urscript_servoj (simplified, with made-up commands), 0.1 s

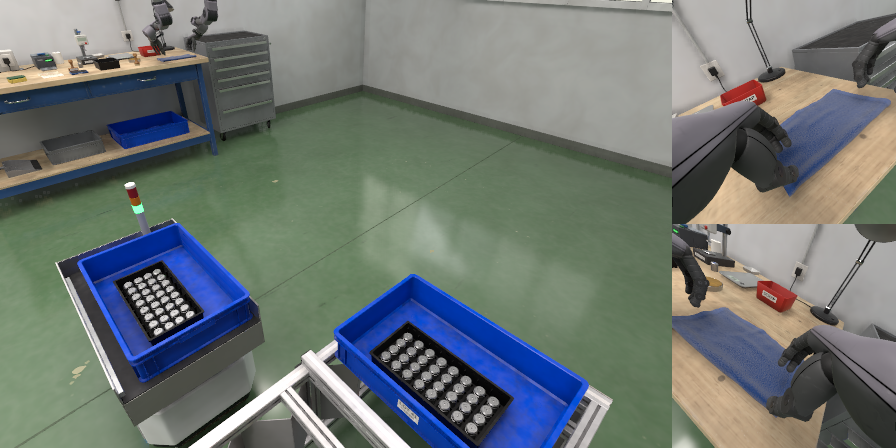R joints 1 -8 80 25 -48 -28, 466 -115 463, 0 27 -96, 94 33 9, 46, tips 15 17 124, 23 77 125, 5 78 125, -13 77 122, -34 78 109. L joints -4 -8 85 24 -45 -20, 445 119 463, 2 -34 -94, -98 19 -8, 28, tips 15 -26 124, 22 -68 125, 5 -69 125, -13 -70 122, -33 -70 109. Torso joints 767. Base. Camera -3012 1079 1046, 65 -51 -56, -62 -78 0
right: servoj([0.0165, -0.1419, 1.4025, 0.4294, -0.8298, -0.4971])
right: rq_move(134)
right: set_thumb([0.015, 0.017, 0.124])
right: set_index([0.023, 0.077, 0.125])
right: set_middle([0.005, 0.078, 0.125])
right: set_ring([-0.013, 0.077, 0.122])
right: set_little([-0.034, 0.078, 0.109])
left: servoj([-0.0673, -0.1425, 1.4757, 0.4195, -0.7794, -0.3551])
left: rq_move(182)
left: set_thumb([0.015, -0.026, 0.124])
left: set_index([0.022, -0.068, 0.125])
left: set_middle([0.005, -0.069, 0.125])
left: set_ring([-0.013, -0.070, 0.122])
left: set_little([-0.033, -0.070, 0.109])
set_torso([0.767])
set_base([0.000, 0.000, 0.0000])

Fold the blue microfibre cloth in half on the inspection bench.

right: servoj([0.0202, -0.1441, 1.3854, 0.4252, -0.8125, -0.5119])
right: set_thumb([0.015, 0.016, 0.124])
right: set_little([-0.035, 0.078, 0.109])
left: servoj([-0.0718, -0.1446, 1.4669, 0.4181, -0.7629, -0.3657])
left: rq_move(176)
left: set_thumb([0.015, -0.025, 0.124])
left: set_index([0.022, -0.069, 0.126])
